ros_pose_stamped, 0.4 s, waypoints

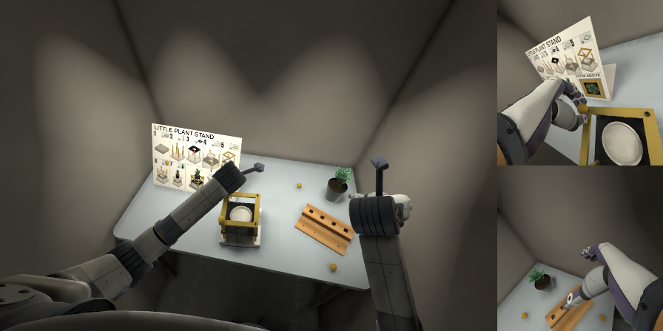R 498 -270 1161, 64 6 -76, 9 -100 0, 96, tips 15 -12 123, 21 106 124, 4 106 125, -13 107 122, -28 104 102. L 545 180 1019, 0 0 -100, -81 -59 0, 17, tips 15 -29 124, 24 -61 126, 7 -61 125, -9 -40 60, -20 -37 58. Base. Camera 127 15 1648, 65 13 -75, 19 -98 0
right_pose: {position: {x: 0.4984, y: -0.2698, z: 1.1608}, orientation: {x: -0.938, y: -0.043, z: -0.343, w: 0.016}}
right_gripper: {position: 0.0960}
right_thumb: {thumb_x: 0.0150, thumb_y: -0.0121, thumb_z: 0.1231}
right_index: {index_x: 0.0211, index_y: 0.1057, index_z: 0.1242}
right_middle: {middle_x: 0.0040, middle_y: 0.1063, middle_z: 0.1253}
right_ring: {ring_x: -0.0125, ring_y: 0.1067, ring_z: 0.1216}
right_little: {little_x: -0.0281, little_y: 0.1044, little_z: 0.1022}
left_pose: {position: {x: 0.5450, y: 0.1796, z: 1.0185}, orientation: {x: 0.891, y: -0.453, z: 0.001, w: 0.001}}
left_gripper: {position: 0.0166}
left_thumb: {thumb_x: 0.0146, thumb_y: -0.0293, thumb_z: 0.1240}
left_index: {index_x: 0.0238, index_y: -0.0605, index_z: 0.1257}
left_middle: {middle_x: 0.0066, middle_y: -0.0612, middle_z: 0.1248}
left_ring: {ring_x: -0.0094, ring_y: -0.0400, ring_z: 0.0596}
left_little: {little_x: -0.0199, little_y: -0.0374, little_z: 0.0580}
base: {forward: 0.0000, left: 0.0000, turn_left: 0.000}

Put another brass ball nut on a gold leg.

right_pose: {position: {x: 0.4983, y: -0.2699, z: 1.1608}, orientation: {x: -0.938, y: -0.044, z: -0.344, w: 0.017}}
right_thumb: {thumb_x: 0.0149, thumb_y: -0.0120, thumb_z: 0.1231}
right_index: {index_x: 0.0211, index_y: 0.1056, index_z: 0.1243}
right_ring: {ring_x: -0.0126, ring_y: 0.1067, ring_z: 0.1216}
left_pose: {position: {x: 0.5447, y: 0.1796, z: 1.0131}, orientation: {x: 0.891, y: -0.453, z: 0.001, w: 0.001}}
left_gripper: {position: 0.0020}
left_thumb: {thumb_x: 0.0168, thumb_y: -0.0444, thumb_z: 0.1197}
left_index: {index_x: 0.0220, index_y: -0.0510, index_z: 0.1226}
left_middle: {middle_x: 0.0061, middle_y: -0.0551, middle_z: 0.1219}
left_ring: {ring_x: -0.0096, ring_y: -0.0401, ring_z: 0.0590}
left_little: {little_x: -0.0194, little_y: -0.0380, little_z: 0.0578}
base: {forward: -0.0001, left: 0.0000, turn_left: 0.000}
